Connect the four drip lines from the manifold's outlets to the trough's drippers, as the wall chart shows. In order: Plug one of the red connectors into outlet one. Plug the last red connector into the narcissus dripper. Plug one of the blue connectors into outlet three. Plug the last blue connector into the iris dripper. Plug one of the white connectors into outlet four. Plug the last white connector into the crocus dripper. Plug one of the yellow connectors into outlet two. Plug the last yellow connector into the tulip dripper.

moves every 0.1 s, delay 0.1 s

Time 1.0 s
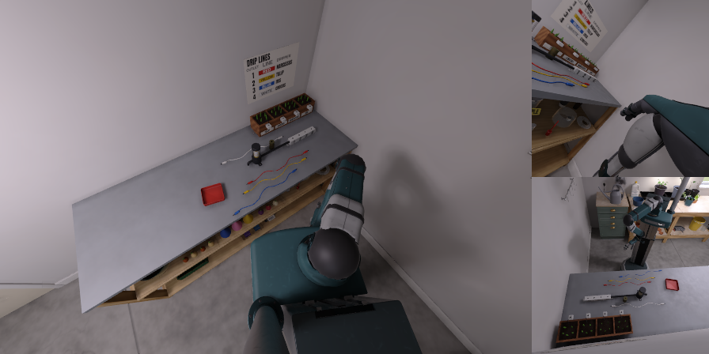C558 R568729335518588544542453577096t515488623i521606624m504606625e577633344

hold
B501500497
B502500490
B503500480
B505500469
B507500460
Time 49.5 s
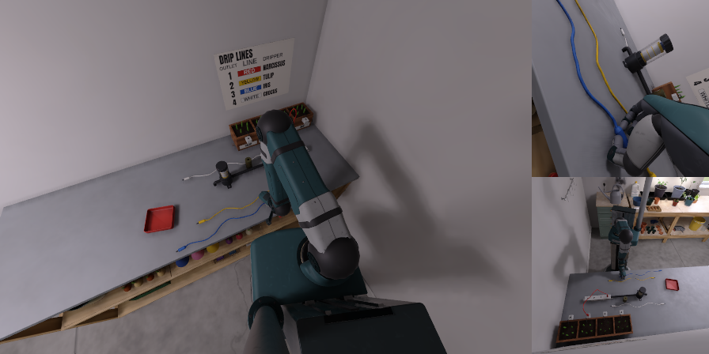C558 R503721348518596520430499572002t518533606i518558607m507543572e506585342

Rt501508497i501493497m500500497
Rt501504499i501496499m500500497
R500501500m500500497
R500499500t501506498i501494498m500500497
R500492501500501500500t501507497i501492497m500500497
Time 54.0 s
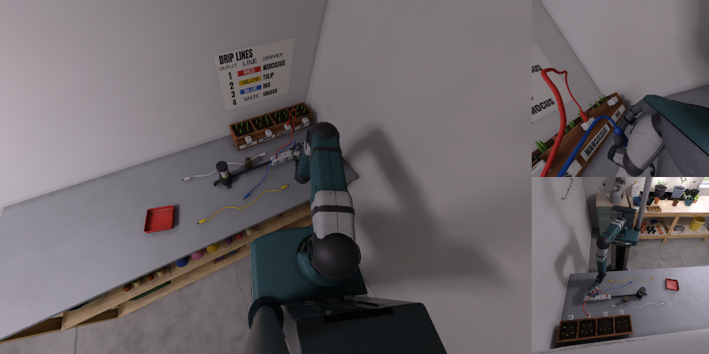C558 R542700429446525581582492557003t518534606i519558607m507545562e546605354

R500507499
R501506500
R501505500
hold
R500502500t501505498i501494497
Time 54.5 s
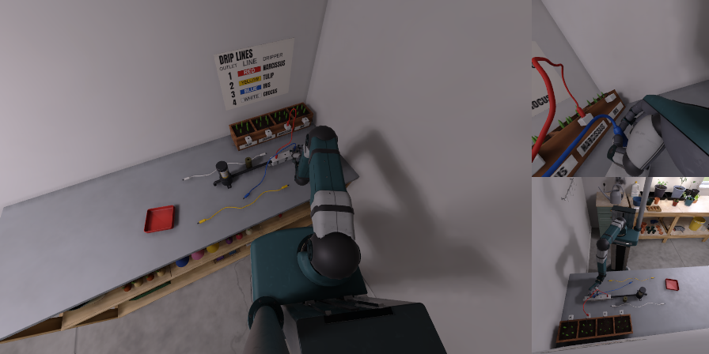C558 R542704429446525581582492557003t518534606i519558607m507545562e546609354

Rt500506497i501493496
Rt500508496i501492495
Rt500509496i501491495
R500501500499500500500t501512494i503488493
R500503500t502518490i504483489m500499501
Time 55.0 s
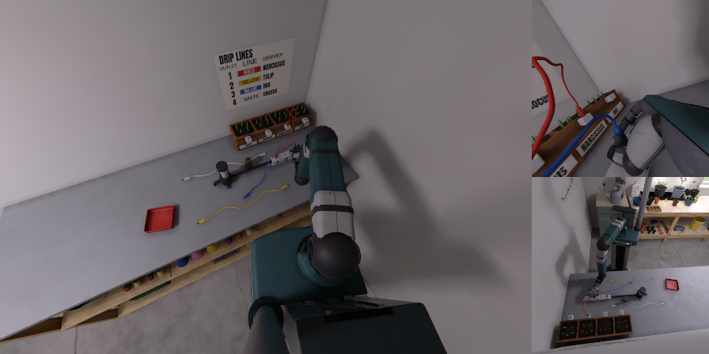C558 R542704429446525581582492557003t519534606i518558607m507545562e546609354

R500504500498500499500t502519489i504482488
R500505500497500498500i504481488
R500505500498500498500t501519489
R499507498m500501499
R499509498
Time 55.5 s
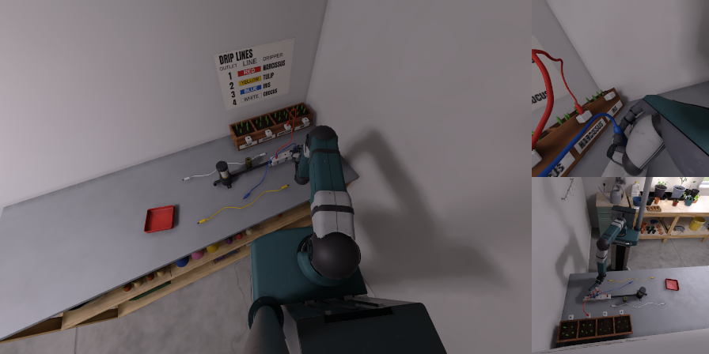C558 R542705429447529580581492557001t519535606i519557607m507545563e546609354

R500511498499500500500
R500512497
R499511497
R499513497
hold
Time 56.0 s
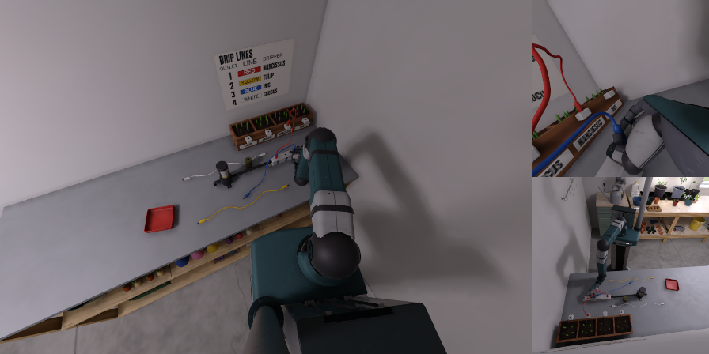C558 R542707429447528580581491558001t521536605i519558608m507546562e546611355

hold
R500507498
R500504499
R500503499
hold
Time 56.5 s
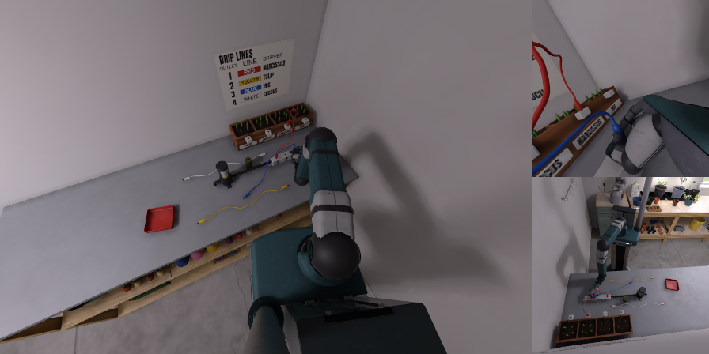C558 R542707429447529579581492558001t521536605i519558608m507546562e546611354

hold
R500502500t499515491i503484490
R500501500t500506497i501493497
R500501500t500499500i500501500
R500501499t500497500i500503500
R503499495t500496500i500505500
R506496489500501500500t498493500i499509499m500499505
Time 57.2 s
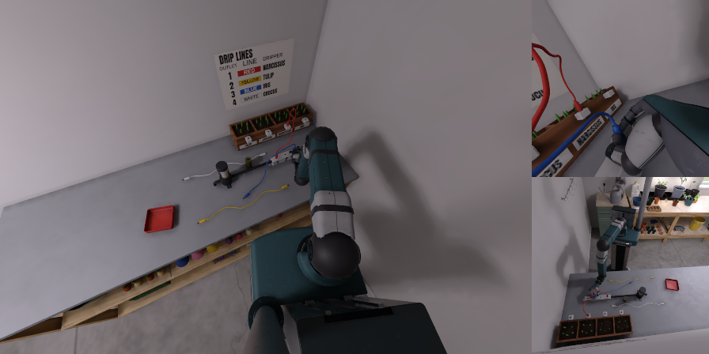C558 R542707429447529579581492558004t521534606i519559608m507546562e546610354

R507490480500502500500t497494501m500498507
R506485473i499504500m500498507
R500481469500500499500t498499500m500499507
R494479467499499497500
R484481469496496493500t499500500
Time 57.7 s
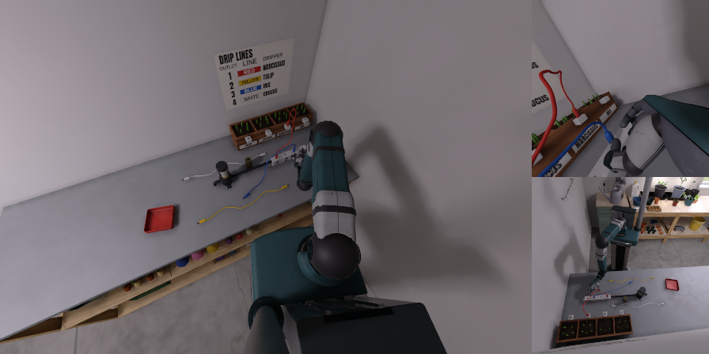C558 R544701417449530580583492556014t518527606i518567608m507543571e548602353

R475486473494493489500
R467492479493490485500m499500501
R462497483491487483500
R460501484491485481500
R461501483491484481500
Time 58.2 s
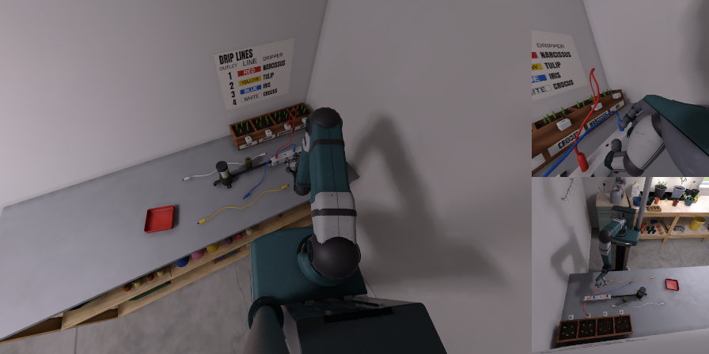C558 R531695402447551568570481569014t517527606i517567608m506543574e540588351

R462501483492484481500
R463502482493483481500
R464502481493483481500
R465501481493482482500
R467502479494482482500
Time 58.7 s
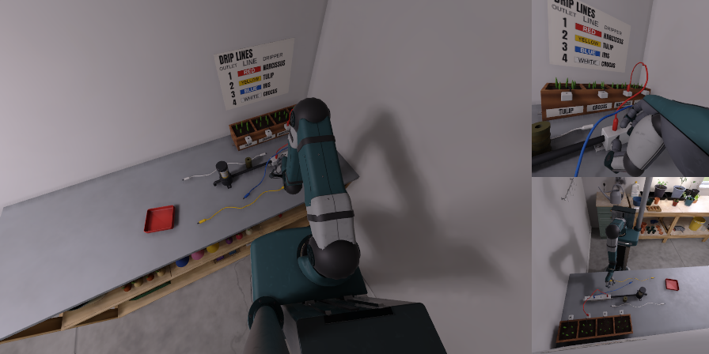C558 R512697392454578543537472589014t517527606i517567608m506543574e528578346

R468502479495481483500
R469502478496481483500
R471502477496480483500
R472502477496480484500
R473503477497480484500
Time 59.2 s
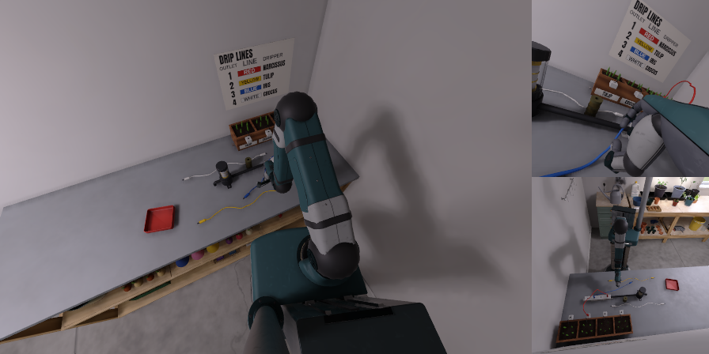C558 R497699379473594522494475597014t517527606i517567608m506543574e517570338

R474503476497479484500
R475503475497479485500
R477502474498479486500
R478502475498479486500
R481502477499481488500
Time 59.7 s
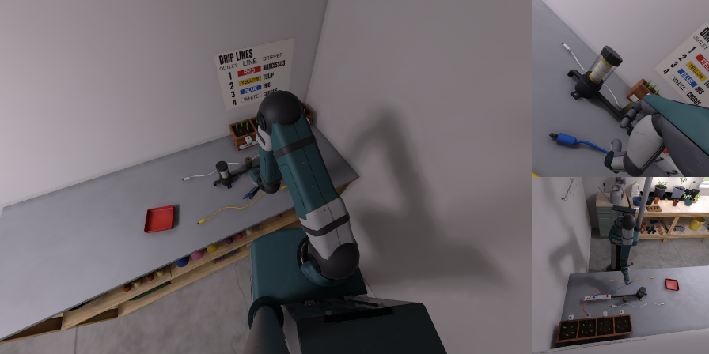C558 R485701366496599512451488586014t517527606i517567608m506543574e507564331

R484503480499484490500
R489502485499488493500
R492501491499492495500
R496500495
hold
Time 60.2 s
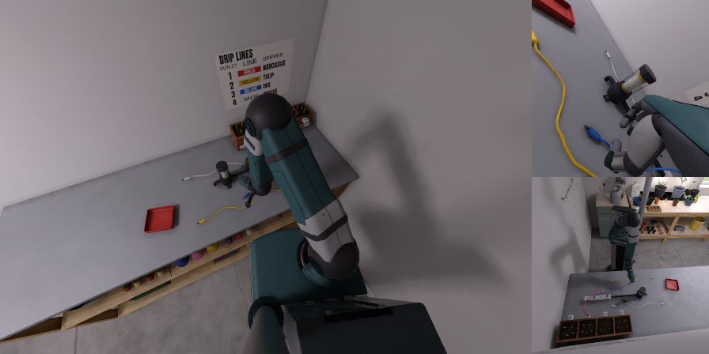C558 R478702357510599511428500570014t517527606i517567608m506543574e502562325

R499500500
hold
R499501500t500499500i500501500
R498509501
R496517502
R495524502500500501500
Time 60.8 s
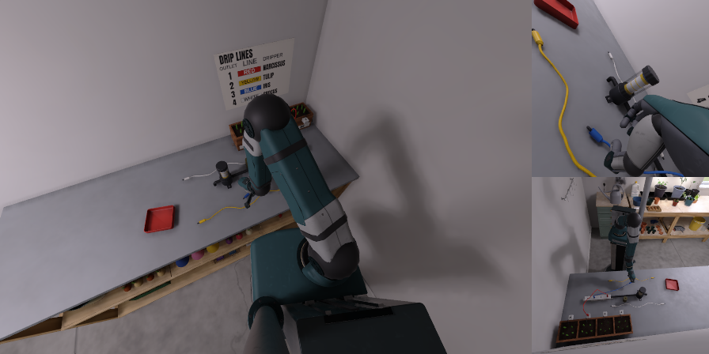C558 R477704356510599511428500569015t517526606i518568608m506543574e501564326

R494526503
R496524502
R498521501
R499516501
R500512501
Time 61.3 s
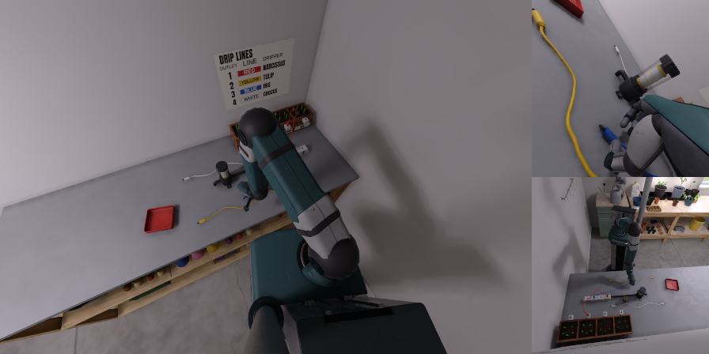C558 R475717358510599511428499569015t517526606i517568608m506543574e496576331

R501508500
R500505500
hold
hold
hold
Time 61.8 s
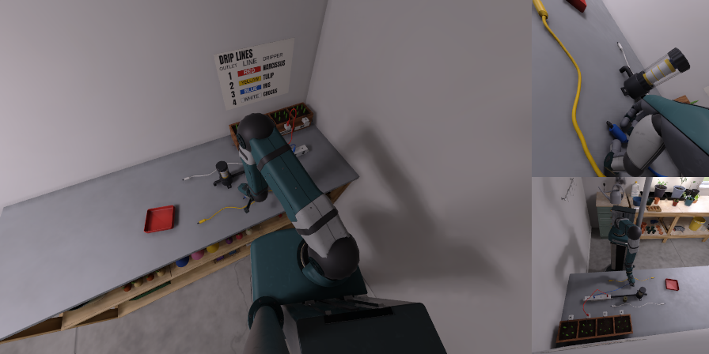C558 R475721358509599511428499569015t517526606i517568608m506543574e495580333

Rt500505500i500495500
hold
Ri500495500
Ri501495500
Rt500501500i501495500
Rt500497500i501494500
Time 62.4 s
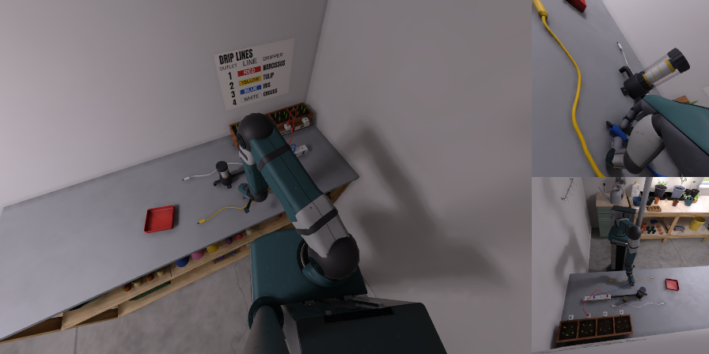C558 R475721358509599511428499569007t517531606i518562608m506543574e495580333

Rt500496500i501494500
Ri500494500
Ri500494499
Rt500501500i500499499
Rt500504499i500498498m500501499
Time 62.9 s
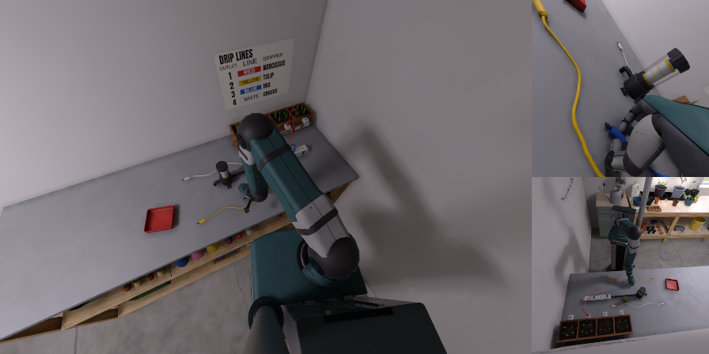C558 R475721358509599511428499569007t517527606i519554608m506543574e495580333

Rt501506498i501497497m501500497
Ri501496498
Ri501495498m500500497
Rt500502499m500500497
Rm500500497
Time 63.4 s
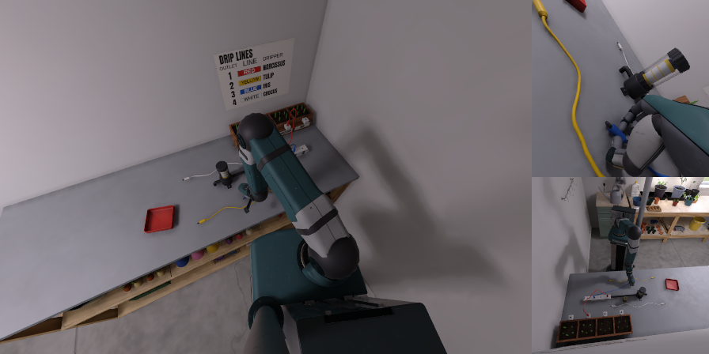C558 R475721358509599511428499569003t518531606i519555608m506543570e495580333

Rt499502499m500500497
R500500500498503502500
R500500500496508504500m500500497
R500500501495512507500
R501500501493516510500m500500497
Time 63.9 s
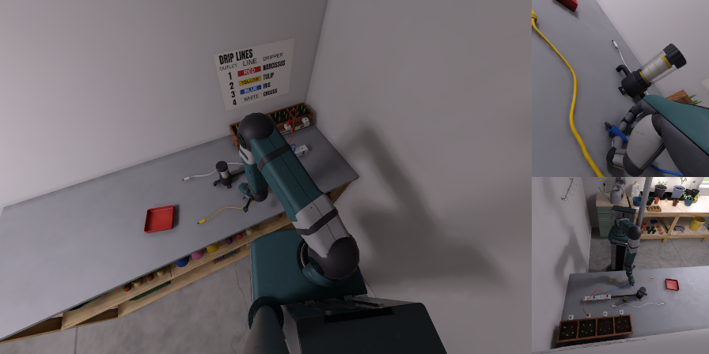C558 R475721358506600506434499575003t518531607i519555608m506543566e495580333

R501500500492519511500
R501500500492520512500
R501501500494520513500m500501499
R501501500495520514500
R502501500495520515500
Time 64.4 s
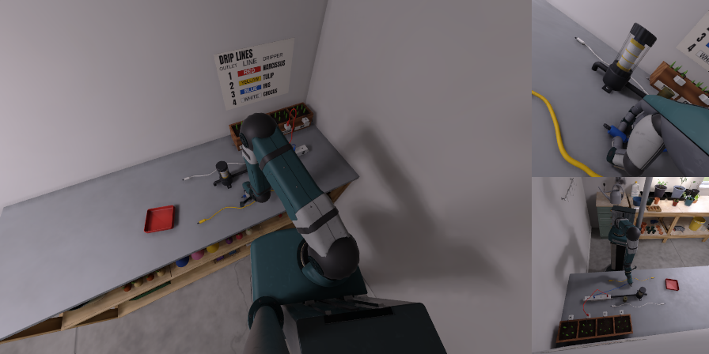C558 R474721357483598495465499594003t517532606i519555608m506544563e496582335

R502502499496519516500
R501503499498518517500
R501503499499517518500
R501502500499516518500
R501503499500513516500
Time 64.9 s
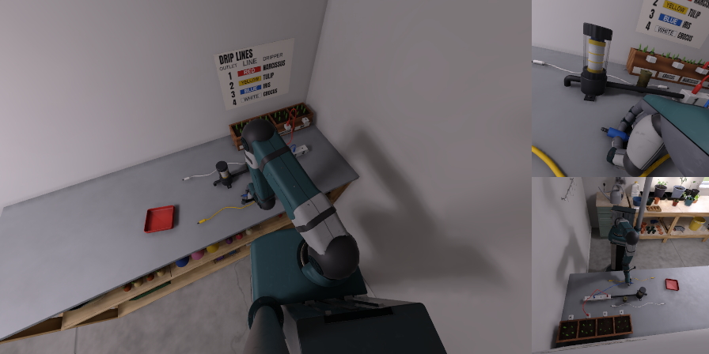C558 R473721357451587501500499600003t517532606i519555608m506544563e496589338

R501503499501510513500
R500503500501506509500
R500503500500503505500t501503498i501494497m500501499
R500502500500501502500
hold
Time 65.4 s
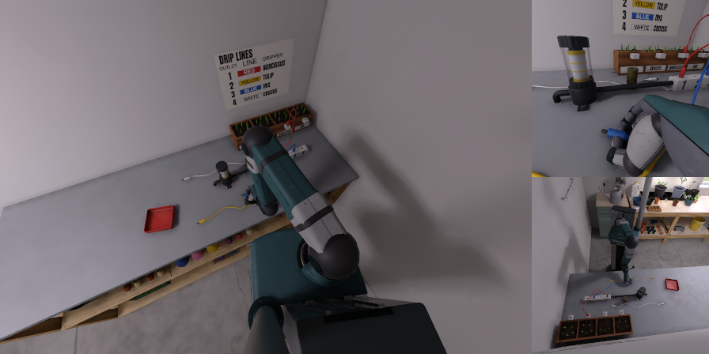C558 R473721358437577508514501599003t518532606i519555608m506545563e495596340

hold
Rt500506497i502491496m500499501
R500500500500500500500t500510495i502487493
R499492500t500511494i502486492m500500501
R499482502i501485491
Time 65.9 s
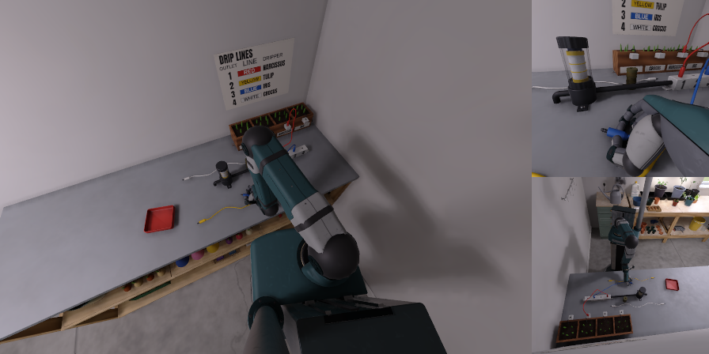C558 R473720358436577508514501599002t518533607i521556609m507544563e495596339

R500471504501499498500t501512493
R500462506
R500454510502499497500
R501449514504498496500
R501446517504497495500
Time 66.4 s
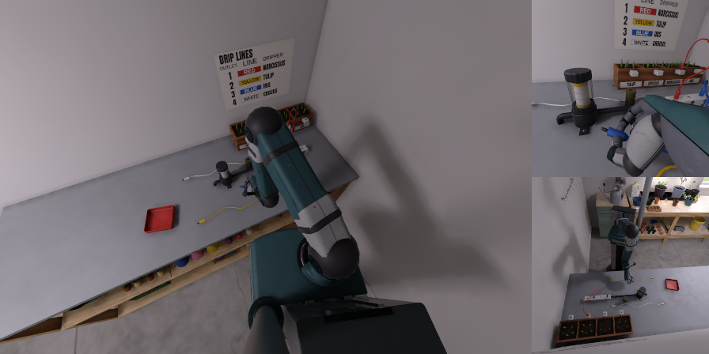C558 R473701362439579510512497599002t518533607i519555609m506545563e500577335

R501445518504497495500
R502444518505497495500
R503444518504497495500
R503444519504498494500
R503444519504497494500
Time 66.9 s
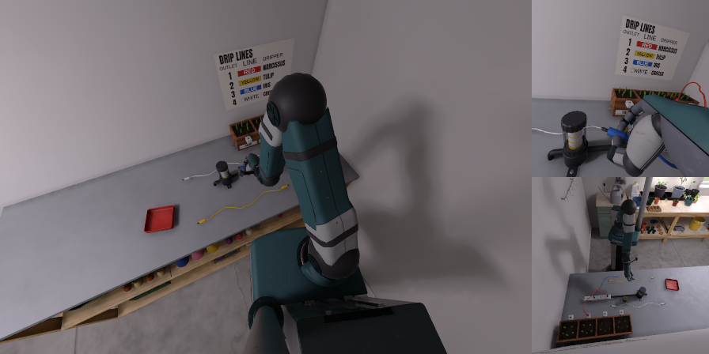C558 R475670372447584513507488599002t518533607i519555609m506545563e513549318

R503444519504498494500
R504444520504498495500
R505445520504498494500
R505447521505497494500
R507454525506497492500
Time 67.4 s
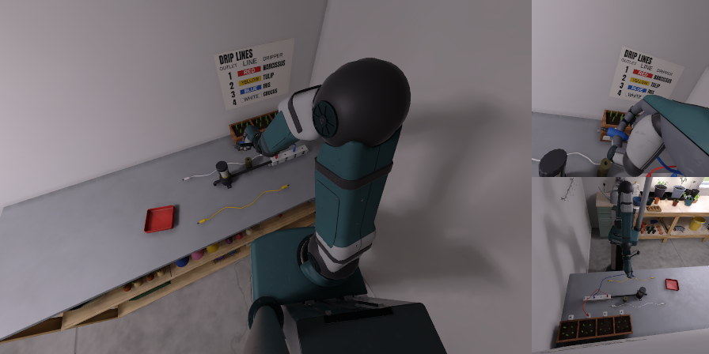C558 R477640383455588518500480598002t518533607i519555609m506545563e527534296

R510463531506497490500
R515475539507496488500
R518486545509495486500
R522494550510495484500
R526499551509495483500
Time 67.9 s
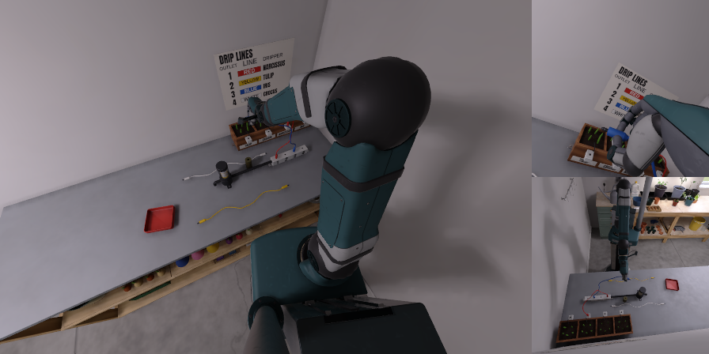C558 R485625403474592528486468594002t518533607i519555609m506545563e531533295

R530501550509495482500
R532501549509495482500
R534500548509496482500
R536501546508496483500
R539501544507497482500
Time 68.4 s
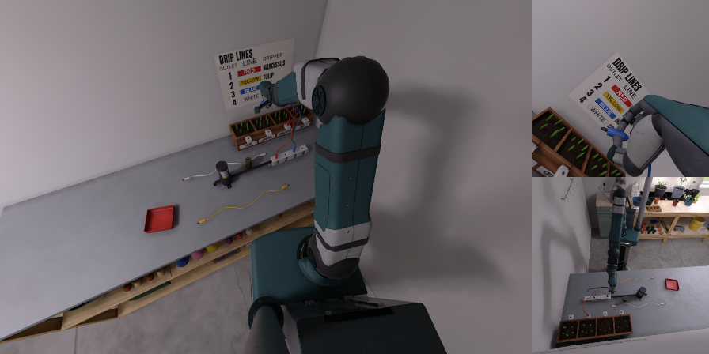C558 R502624430502591541466462586002t518533607i519555609m506545563e530540311

R541502543507497482500
R542503541506497482500
R542505539506497482500
R541511536505498483500
R541518532504498484500
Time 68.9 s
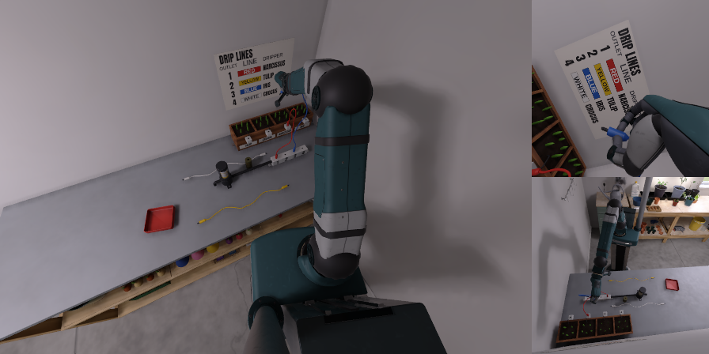C558 R524626453528581551448468579002t518533607i519555609m506545563e534549325

R539528529504498485500
R537536526504499487500
R536540524503499487500
R536543522502499487500
R536544520502499487500
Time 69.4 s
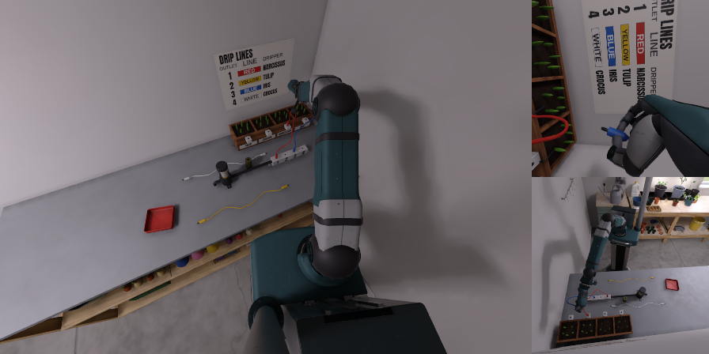C558 R545642469547568556439479576002t518533607i519555609m506545563e540566340

R536544520502499488500
R532545519502499489500
R527547517502499491500
R519544514501500494500
R513538511501500496500
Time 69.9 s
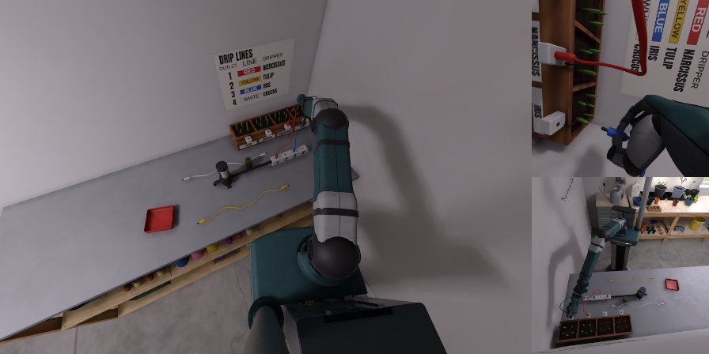C558 R563666479558557558435490575002t518533607i519555609m506545563e546590351

R506528507
R501519504
R499509502
R499503500
hold
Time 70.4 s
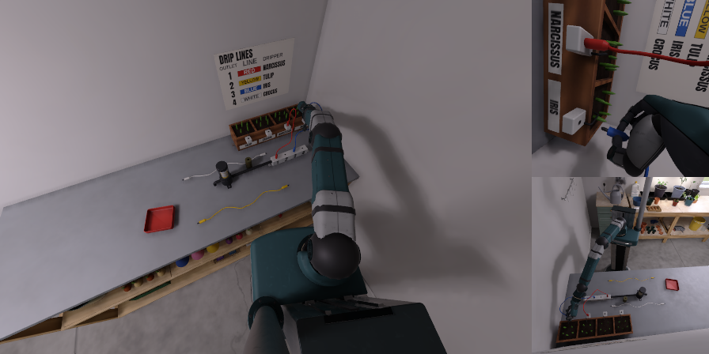C558 R565677482560555559434492575002t518533607i519555609m506545563e548606354

hold
R500508500500499497500
R500515499500498495500
R499518499500498495500
R499517499500498496500
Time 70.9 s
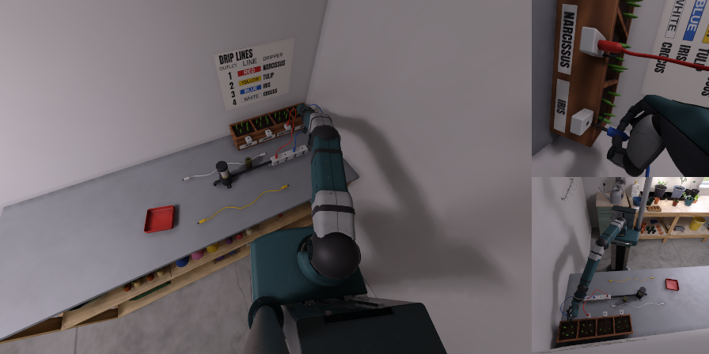C558 R565681482561552560432495574002t518533607i519555609m506545563e548608354

R500514499501499497500
R500511500
R500507500
R500506500
R500504500
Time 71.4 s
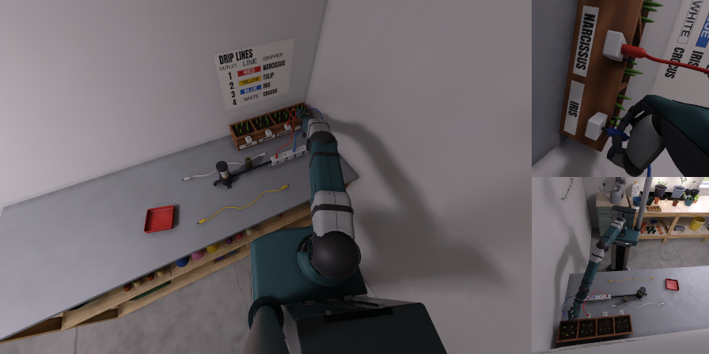C558 R565687482562549561431496572002t518533607i519555609m506545563e548615354

R500504499
hold
R500502500499500500500
hold
R500502499
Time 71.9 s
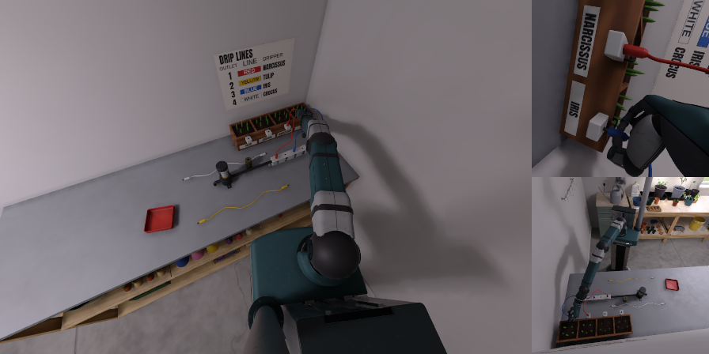C558 R565688482562550561431496573002t518533607i519556609m506545563e548616354

hold
hold
R500504499500500500500t500513492i503483489
R500506499501500501500t501519488i504478484
R500509498i505478483
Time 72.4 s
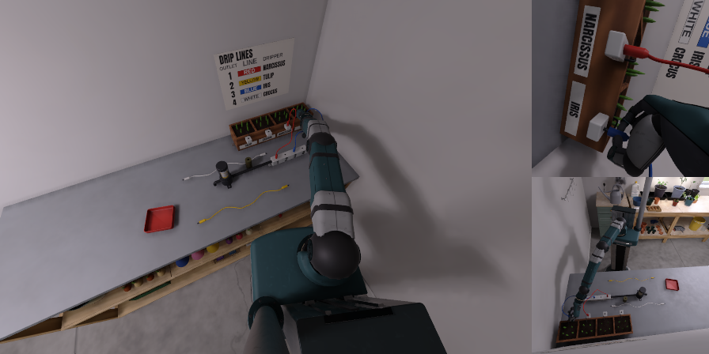C558 R565688482562549561431496573002t518533607i519555609m506545563e548616354

R501512498m500500499
R501513498499500500500
R501515497
R501518497
R501520497t504519488
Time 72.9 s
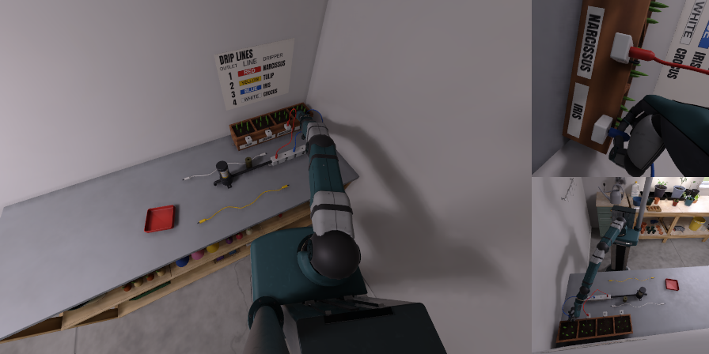C558 R565691482562549562432495573002t516534607i518556609m507545562e548619354

hold
R501515497
R501509498
R500503499
R500501499
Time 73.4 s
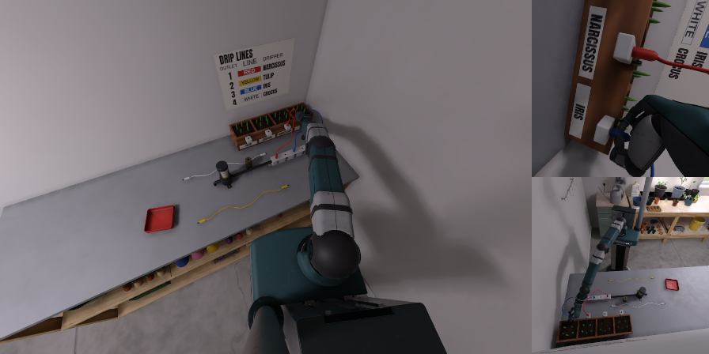C558 R565691482562549561432495573001t515534606i518556609m506545562e548620354

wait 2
R500501499t503515491i504482488
R499501500t501505498i501493497
Rt500499500i500501500
R499501499t500497500i500503500
R496499496500499500500t500495499i500505499
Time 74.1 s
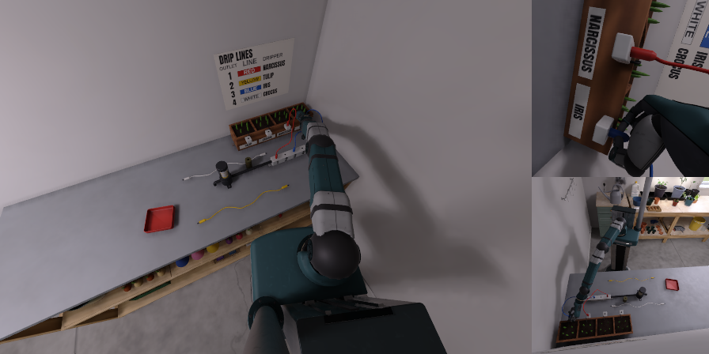C558 R565691482561550561431495573003t516533607i518556610m506545562e547619354

R492497492t500491498i499512498m500499505
R490493487500499500500t501493500i499510499m500499506
R491492483500499500500t501498500i499506499m500500506
R494490479m500500506
R495488476t501502500i500499499m500500506
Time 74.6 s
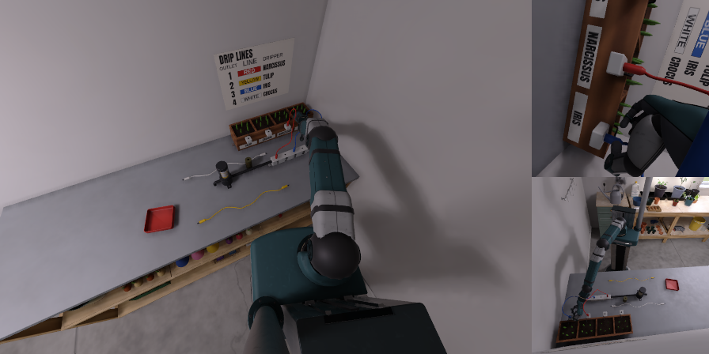C558 R561689477560550562430495571017t516525606i517568608m506544568e546608354

R496486473i500499500
R498485470499500500500
R499484467
R498482465
R498481463
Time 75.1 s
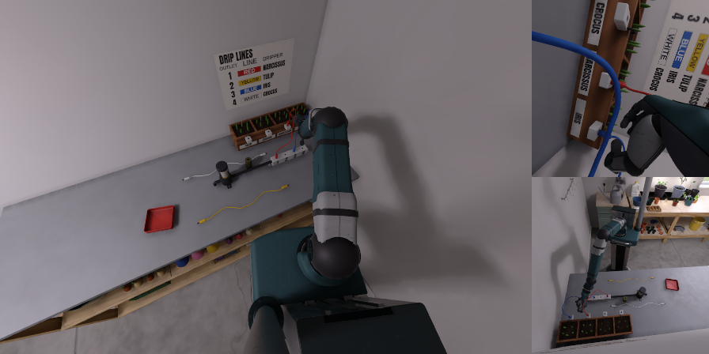C558 R558681461560550563430495571014t517526606i517567608m506544574e545587350

R498480461
R498479458500500500500
R498478456
R496477454499500500500
R493478453498500502500
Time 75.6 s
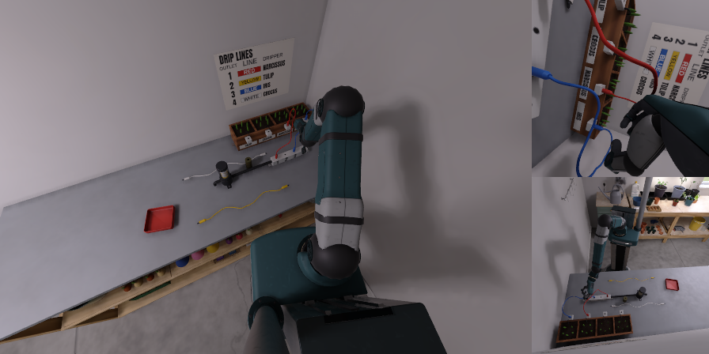C558 R556670438560550563429495571014t517526606i517567608m506544574e544566340

R488479452497500504500
R483481452496500506500
R478483454494500508500
R474485459493500509500
R470488468491500511500
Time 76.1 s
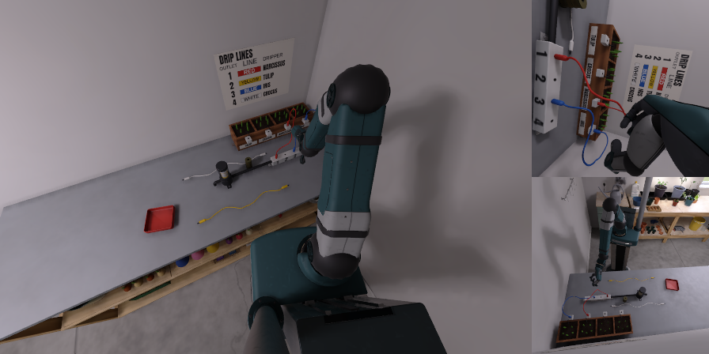C558 R547659412554559560429493570014t517526606i517567608m506544574e541547323

R466491477489501513500
R461495487487502514500
R457497495486502515500
R455498498485503515500
R455501499485504513500
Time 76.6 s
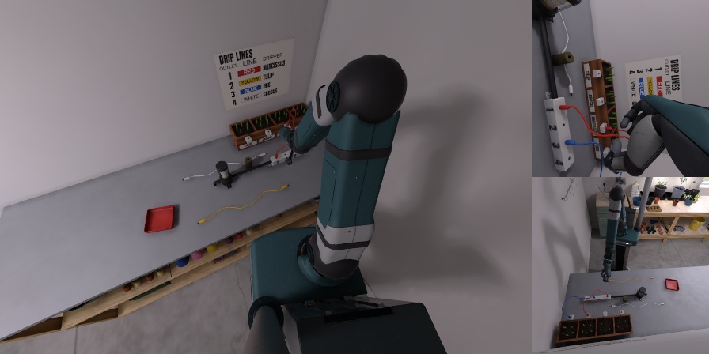C558 R528656400538581545433491573014t517526606i517567608m506544574e535539310

R459509502487504511500
R464518508489504509500
R471530516492503506500
R477539522495502503500
R482545526497501502500
